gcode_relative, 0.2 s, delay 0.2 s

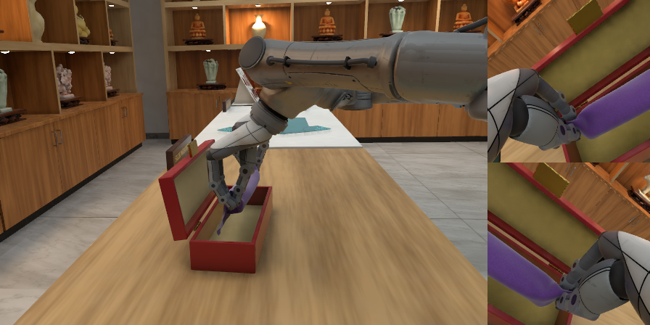R 729 -20 920, 0 0 -100, 100 -3 0, 0, tips 17 41 135, 24 56 136, 7 55 136, -11 51 132. L 735 198 918, 0 0 -100, -100 3 0, 0, tips 18 -49 134, 25 -64 136, 6 -50 135, -11 -51 132. Base. Camera 619 889 1165, 13 -96 -25, -99 -13 -3

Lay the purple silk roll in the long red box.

T1 G91 G1 X-0.3 Y0.5 Z-20.1 A0.0 B-0.2 C0.0 S0.0
T2 G91 G1 X-0.7 Y0.5 Z-20.7 A0.1 B-0.3 C0.0 S0.0
